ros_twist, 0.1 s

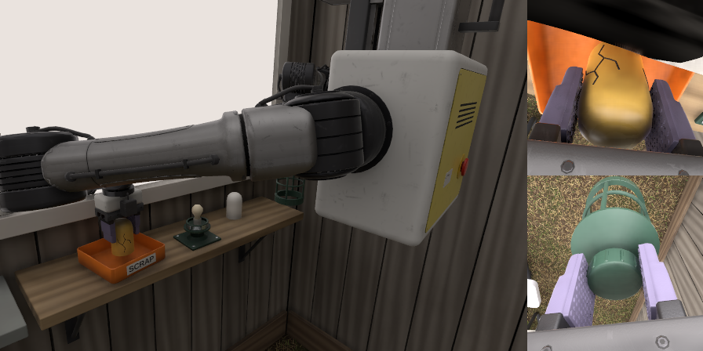R 273 -55 290, 0 0 -100, 26 -96 0, 39. L 544 260 79, 0 0 -100, 6 -100 0, 51. Base. Camera -176 628 464, 59 -75 -29, -77 -63 6

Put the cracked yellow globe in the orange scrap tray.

right_twist: {linear: {x: 0.000, y: 0.000, z: 0.000}, angular: {x: 0.00, y: 0.00, z: 0.00}}
right_gripper: {position: 0.029}
left_twist: {linear: {x: 0.006, y: 0.007, z: -0.057}, angular: {x: 0.00, y: 0.00, z: 0.00}}
left_gripper: {position: 0.046}
cmd_vel: {linear: {x: 0.000, y: 0.000}, angular: {z: 0.00}}
